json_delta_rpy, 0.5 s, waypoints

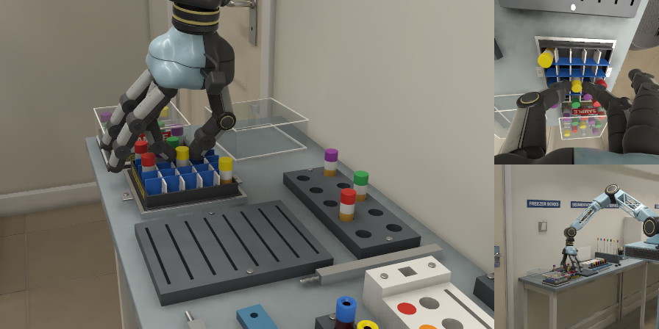R 649 183 67, -8 14 -99, -100 4 9, 15, tips 0 -20 176, 30 99 174, 0 18 178, -30 100 174. Camera 439 -536 370, 36 84 -41, 92 -39 1

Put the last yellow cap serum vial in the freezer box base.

{"arm": {"position": {"x": -0.2, "y": 0.0, "z": -1.8}, "grip": 0.08, "index": {"index_x": 0.0, "index_y": 0.1, "index_z": -0.1}, "middle": {"middle_x": 0.0, "middle_y": -0.5, "middle_z": 0.0}, "ring": {"ring_x": 0.0, "ring_y": -0.4, "ring_z": 0.2}}}
